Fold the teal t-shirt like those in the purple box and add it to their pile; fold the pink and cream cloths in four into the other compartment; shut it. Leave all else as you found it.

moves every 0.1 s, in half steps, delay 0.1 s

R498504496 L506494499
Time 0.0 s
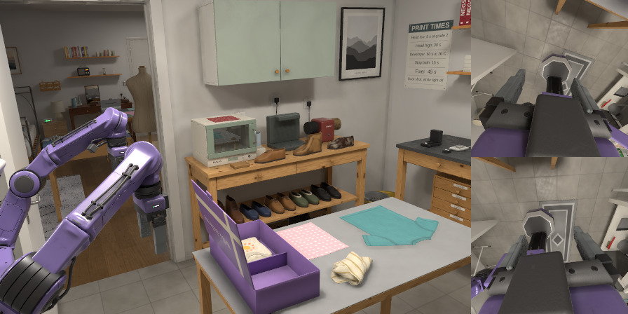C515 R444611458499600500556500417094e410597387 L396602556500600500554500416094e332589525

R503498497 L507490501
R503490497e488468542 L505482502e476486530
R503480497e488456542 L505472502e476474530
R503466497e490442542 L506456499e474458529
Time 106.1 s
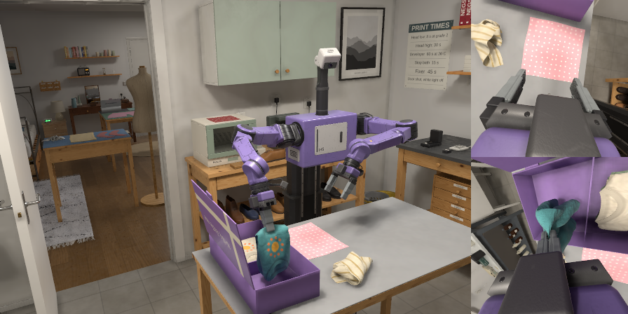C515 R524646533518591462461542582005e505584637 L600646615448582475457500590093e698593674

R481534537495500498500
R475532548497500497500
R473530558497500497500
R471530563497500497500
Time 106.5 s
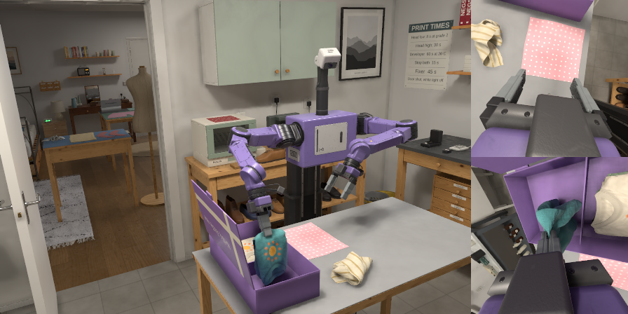C515 R521651539519589459462545581005e498589644 L600646615448582476457500591093e698593674

R470530566
R471528563497500497500
R470526561
R471528559500500500500
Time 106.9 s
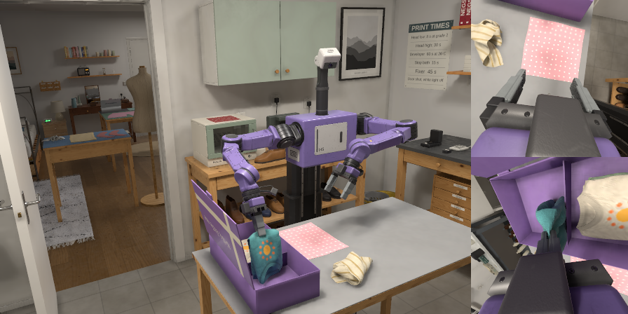C515 R516656549520588458462547580005e490602656 L600646615448582476457500591093e698593674

R471530559503500501500
R471530559506500504500
R471530559506500504500
R471530557508500503500
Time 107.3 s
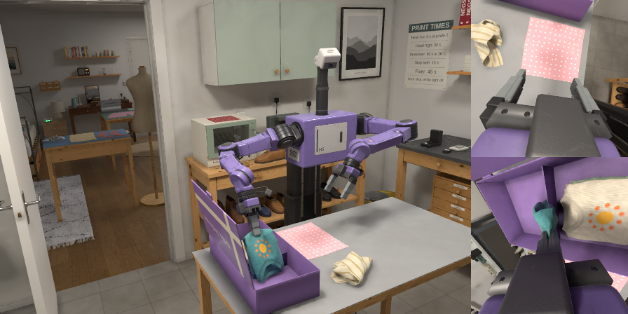C515 R512660558519589459462545581005e487611665 L600646615448582476457500590093e698593674

R471530557508500503500
R472530556508500503500
R474528555508500503500
R474526551506500504500
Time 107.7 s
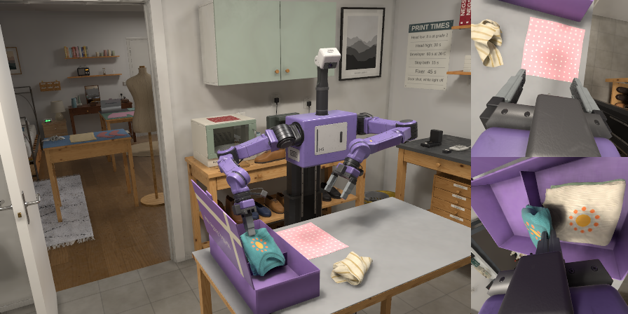C515 R507666568518591463461541582005e486616672 L600646615448582476457500590093e698593674

R475524548506500504500
R478524545509500505500
R479524542511500506500
R480522539514500507500
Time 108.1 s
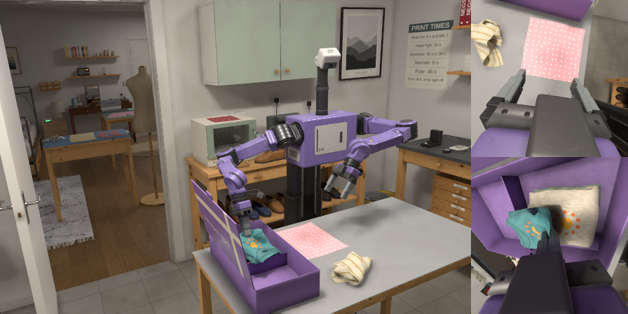C515 R504670576516593467460537584005e486619678 L600646615448582475457500590093e698593674

R481522537514500507500
R483520536514500507500
R484520533514500507500
R484518533514500507500
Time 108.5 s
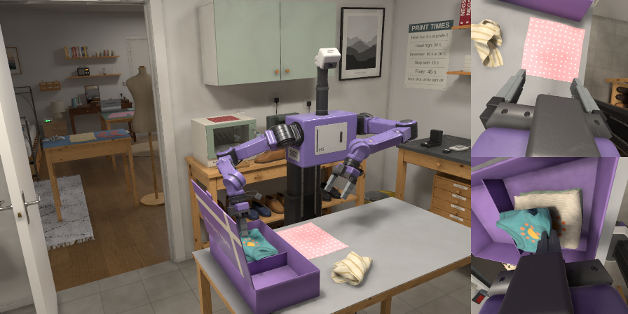C515 R501673581513595473459530586005e486618679 L600646615448582475457500590093e698593674

R485516531514500507500e499498503
R486516528515500509500e499498498
R489514525514500507500
R492510517511500506500
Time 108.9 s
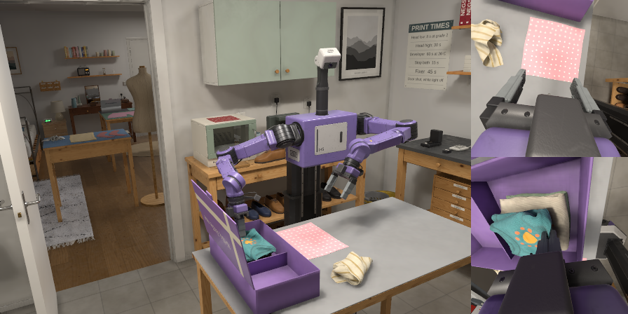C515 R499676586509598481458521588005e485618680 L600646615448582475457500590093e698593674

hold
hold
hold
hold
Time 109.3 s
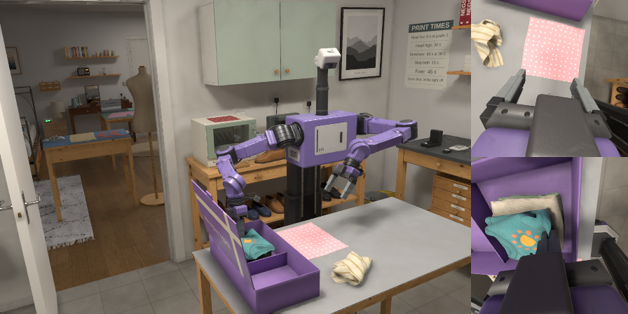C515 R498677587507598484458517589005e485617679 L600646615448582475457500590093e698593674

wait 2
R501496502503508501500
R501494502506518499500
R502490504509526500500
R502490504509528500500
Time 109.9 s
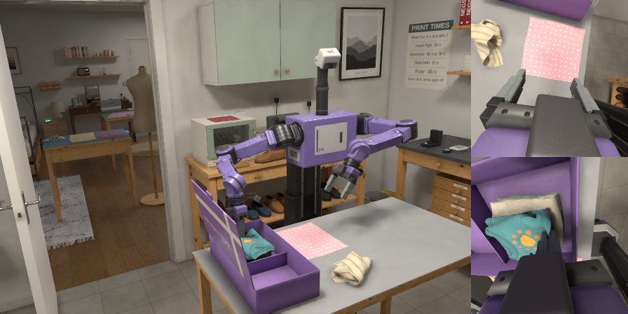C515 R498676587507599485462516591005e485616678 L600646615448582475457500590093e698593674

R502492504509530500500
R502494504509528500500
R502496504509526500500
R502498504506522499500
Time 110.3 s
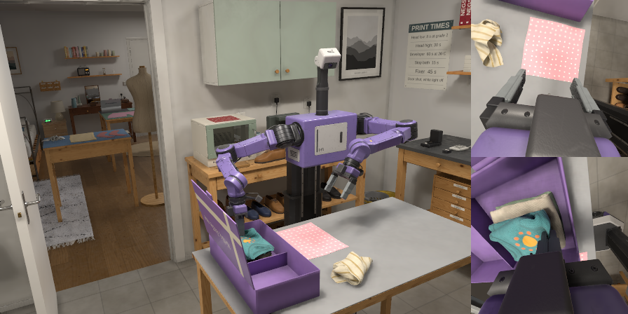C515 R499675588505599489477511597005e485614676 L600646615448582475457500590093e698593674

R502500504504518500500
R502502505504516500500
R501504506505516502500
R501504506505516502500
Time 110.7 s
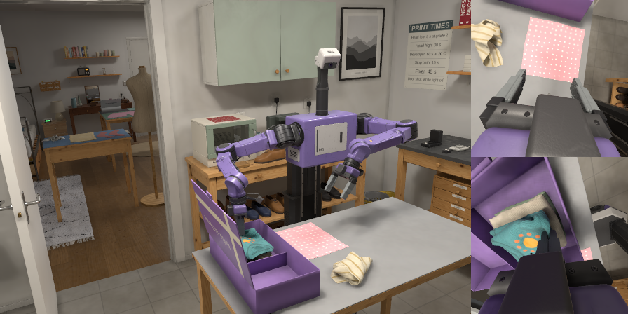C515 R499675588504600492488508599005e485612676 L600646615448582475457500590093e698593674

R499506507505516502500
R499506507504516500500
hold
hold
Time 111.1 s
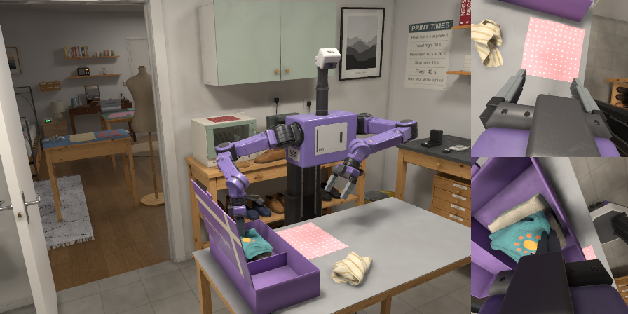C515 R499676589502600494496506600005e485612675 L600646615448582475457500590093e698593674

R501502502
hold
hold
hold
hold
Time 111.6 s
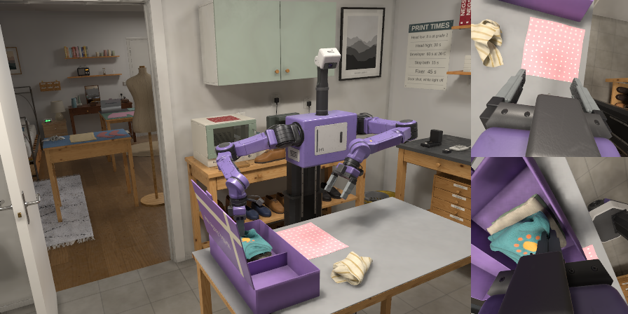C515 R499676590503600495497505600005e485612675 L600646615448582475457500590093e698593674

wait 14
R500500500501500502510
R502498499503498501506
R501498497503496503508
R501496497505496502500
R501496497505494502508
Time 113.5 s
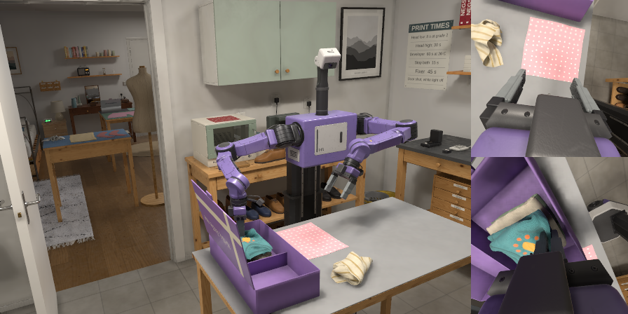C515 R499676589502600496496504600022e485611674 L600646615448582475457500590093e698593674

R500492500505494502500
R500486500503494503500
R500478500503494503500
R500472500503494501506
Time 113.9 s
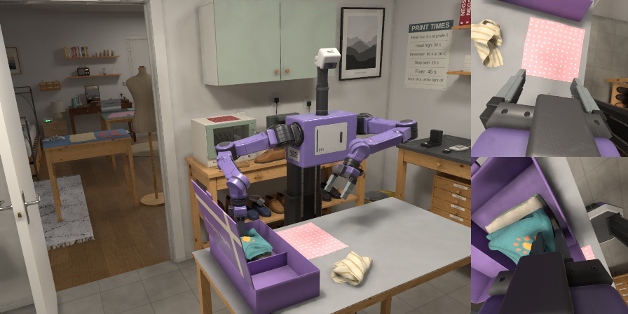C515 R499674589500600499493501600023e485610672 L600646615448582475457500590093e698593674

R502464499503490501500
R504456500500486500506
R508446499500484500500
R510440498500484500505
